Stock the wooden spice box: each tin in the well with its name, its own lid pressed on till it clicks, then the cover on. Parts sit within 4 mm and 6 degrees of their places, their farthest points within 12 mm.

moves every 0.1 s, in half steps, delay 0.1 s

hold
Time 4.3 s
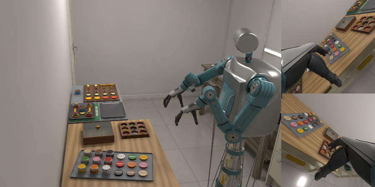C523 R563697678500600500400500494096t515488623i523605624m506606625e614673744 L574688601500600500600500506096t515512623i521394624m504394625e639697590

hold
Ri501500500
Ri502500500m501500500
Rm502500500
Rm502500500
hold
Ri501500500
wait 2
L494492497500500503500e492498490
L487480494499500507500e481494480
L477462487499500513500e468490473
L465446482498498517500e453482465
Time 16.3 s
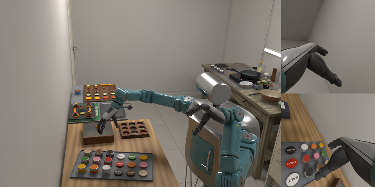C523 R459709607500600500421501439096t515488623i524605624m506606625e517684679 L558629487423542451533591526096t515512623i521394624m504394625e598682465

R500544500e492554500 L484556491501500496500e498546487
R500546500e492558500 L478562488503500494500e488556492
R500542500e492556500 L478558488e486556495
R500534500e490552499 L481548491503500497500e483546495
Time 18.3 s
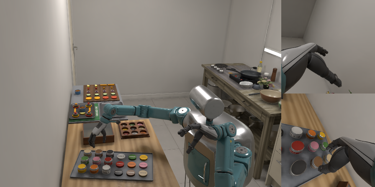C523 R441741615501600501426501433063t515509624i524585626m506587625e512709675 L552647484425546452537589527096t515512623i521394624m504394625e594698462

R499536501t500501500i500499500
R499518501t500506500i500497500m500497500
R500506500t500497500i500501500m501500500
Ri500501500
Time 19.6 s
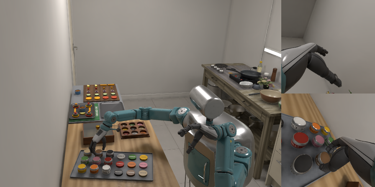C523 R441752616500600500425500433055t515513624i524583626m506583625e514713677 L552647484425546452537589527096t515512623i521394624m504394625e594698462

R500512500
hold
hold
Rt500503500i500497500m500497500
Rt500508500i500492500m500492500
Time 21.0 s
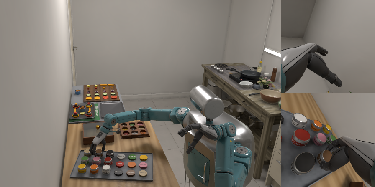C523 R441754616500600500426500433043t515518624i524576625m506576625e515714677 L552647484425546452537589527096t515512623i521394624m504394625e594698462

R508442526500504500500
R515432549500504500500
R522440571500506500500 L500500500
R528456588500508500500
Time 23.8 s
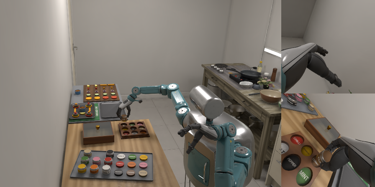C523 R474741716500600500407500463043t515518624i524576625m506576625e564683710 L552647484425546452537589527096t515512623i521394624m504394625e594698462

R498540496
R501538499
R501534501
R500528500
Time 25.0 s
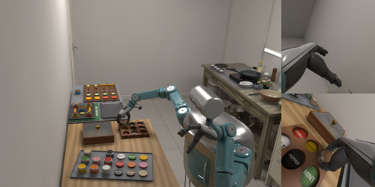C523 R474754715500600500407500463043t515518624i524576625m507576625e562686710 L552647484425546452537589527096t515512623i521394624m504394625e594698462

Ri500501500
Rt500499500i500502500m500502500
Rt500498500i500502500m500503500
Rt500496500i500505500m500505500
hold
Ri499503500
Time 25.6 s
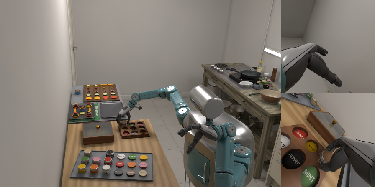C523 R474754715500600500407500463050t516514624i525579625m507580625e562686710 L552647484425546452537589527096t515512623i521394624m504394625e594698462

hold
R500496500t500498500i499502500m500502500
R500480500t500497500m500502500
R500460500i500502500m500502500
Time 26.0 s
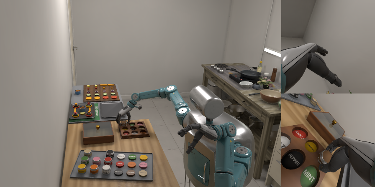C523 R474753715500600500407500463057t515511624i524583625m507583625e562686710 L552647484425546452537589527096t515512623i521394624m504394625e594698462

R500434494
R494418483
R484432453500498500500
R471456419
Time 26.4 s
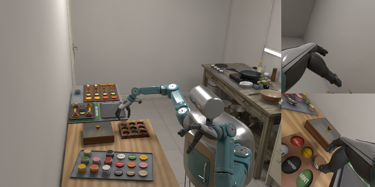C523 R473739713500600500407500463060t515509624i524584625m507584625e563683710 L552647484425546452537589527096t515512623i521394624m504394625e594698462

R463478401500498500500
R461488397
R462494396499498501500
R462498396
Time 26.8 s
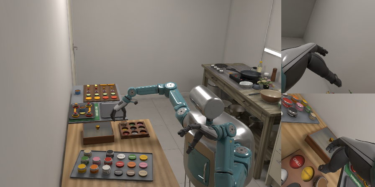C523 R465735692500600501408500462060t515509624i524584625m507584625e559680708 L552648484425546452537589527096t515512623i521394624m504394625e594698462

R462500396500498500500
R462500396500498500500
R462500396
R461500397499498501500
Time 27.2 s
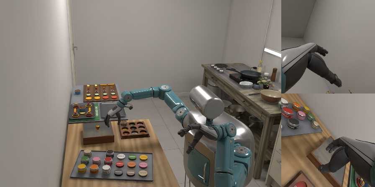C523 R456734667500600501408500461060t515509624i524584625m507584625e545686704 L552647484425546452537589527096t515512623i521394624m504394625e594698462

R461500397
R462500398500498500500
R464500397500496500500
R462500396
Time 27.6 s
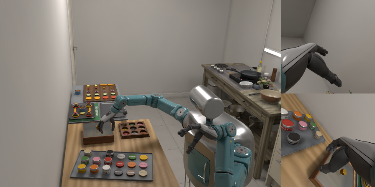C523 R448734646500600500409500459060t515509624i524584625m507584625e529702695 L552647484425546452537589527096t515512623i521394624m504394625e594698462

R462500396
R462500396500498500500
R462500396
R462500396499498501500
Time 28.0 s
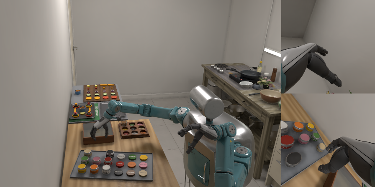C523 R440734624501600500409501458060t515509624i524584625m507584625e514711677 L552647484425546452537589527096t515512623i521394624m504394625e594698462

R462500396e453502412
R462502398500498500500
R462502398501498501500
R464508397
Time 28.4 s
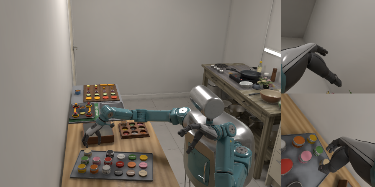C523 R433735605501600500410501457060t515509624i524584625m507584625e507711662 L552647484425546452537589527096t515512623i521394624m504394625e594698462

R464512397499498501500
R466518404499496501500
R471528419
R477536439
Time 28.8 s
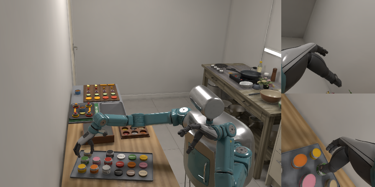C523 R425738582501600500411501455060t515509624i524584625m507584625e501708636 L552648484425546452537589527096t515512623i521394624m504394625e594698462

R484536464
R492528485
R498518496
hold
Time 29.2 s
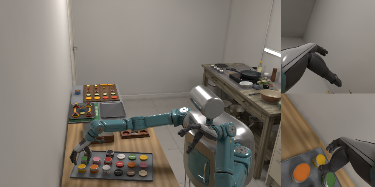C523 R423744577500600500411500455060t515509624i524584625m507584625e502709630 L552647484425546452537589527096t515512623i521394624m504394625e594698462

hold
hold
R497514503t500501500
R497528503t500506500i500498500m500498500
R499538501t500501500i500499500m500499500
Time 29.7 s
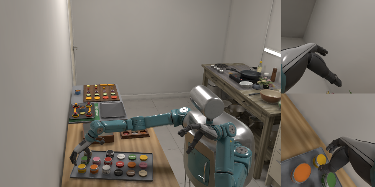C523 R423746577500600500411500455060t515509624i524584625m507584625e502710630 L552647484425546452537589527096t515512623i521394624m504394625e594698462

R499542501
R500536500
R500524500t500499500
R500512500
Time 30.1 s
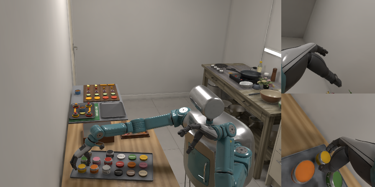C523 R423754577500600500411500455057t515511624i524583625m507583625e503713630 L552648484425546452537589527096t515512623i521394624m504394625e594698462

hold
hold
Rt500503500i500497500m500497500
Rt500508500i500492500m500491500
Rt500512500i500488500m500488500
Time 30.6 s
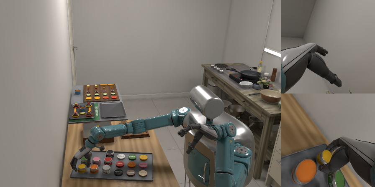C523 R422755577500600500411500455057t515511624i524582625m507583625e503714630 L552647484425546452537589527096t515512623i521394624m504394625e594698462

Rt500511500i500489500m500489500
Rt500504499i500499499m500500499
Rt501512498i499498499m500498498
Rt501520496i499494499m499494497
